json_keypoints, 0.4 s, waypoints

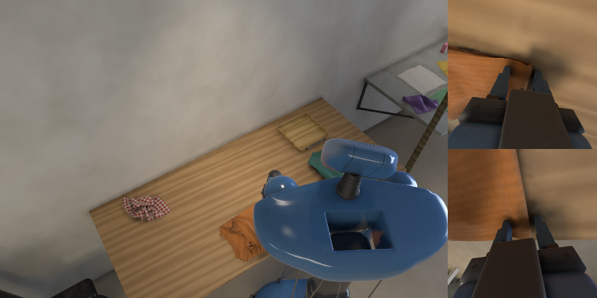R 317 73 819, -8 15 -99, 50 -85 -17, 47. L 500 185 818, -9 14 -99, 50 -85 -17, 47. Base. Camera -691 413 2741, 64 1 -77, -3 -100 -3
{"right": {"points": [327.2, 55.7, 937.5, 300.7, 101.7, 824.8, 334.1, 44.8, 813.6]}, "left": {"points": [510.0, 167.8, 936.6, 516.5, 156.8, 812.7, 483.1, 213.5, 823.9]}, "base": [0.0, 0.0, 0.000]}

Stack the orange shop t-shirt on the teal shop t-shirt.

{"right": {"points": [328.3, 53.8, 935.6, 304.0, 96.8, 823.9, 326.6, 58.3, 813.5]}, "left": {"points": [511.6, 165.3, 934.7, 509.5, 169.3, 812.5, 486.4, 208.5, 823.1]}, "base": [0.0, 0.1, 0.000]}
